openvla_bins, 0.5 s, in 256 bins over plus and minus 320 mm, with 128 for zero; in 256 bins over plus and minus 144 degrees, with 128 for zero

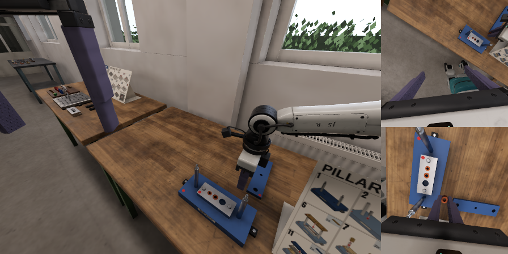R 183 197 487, 1 83 55, 58 -46 68, 20. L -183 -8 193, 0 84 55, 100 -1 2, 128. Base. Camera 529, 0 -84 -55

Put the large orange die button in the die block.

102 137 117 128 128 128 0 128 128 128 128 128 128 255 128 128 128
